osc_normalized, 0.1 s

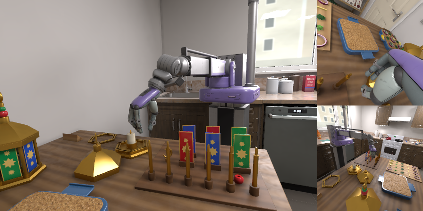R 844 31 1025, 0 0 -100, 92 -39 0, 20, tips 15 30 122, 21 65 123, 4 66 123, -12 66 120, -27 68 108. Base. Camera 1231 412 1200, -76 -62 -19, -62 78 -6

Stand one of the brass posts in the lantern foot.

[0.024, 0.046, -0.008, 0.000, 0.000, 0.000, 0.56, 0.000, 0.000, 0.000, 0.000, 0.000, 0.000, 0.000, 0.000, 0.000, 0.000, 0.000, 0.000, 0.000, 0.000, 0.000, 0.000, 0.000, 0.000]
